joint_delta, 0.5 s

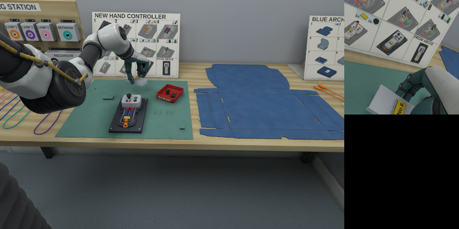R joints 26 17 68 -7 -63 38, 559 -432 67, 0 0 -100, 77 -64 0, 36, tips 15 21 124, 24 71 125, 6 71 125, -10 42 56, -22 42 51. Torso joints 413. Base. Camera -224 -463 458, 79 -12 -60, -14 -99 1

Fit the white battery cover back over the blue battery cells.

R422484638413351678485t504536487i498481495m499482494r500500500l500500500 B500500500
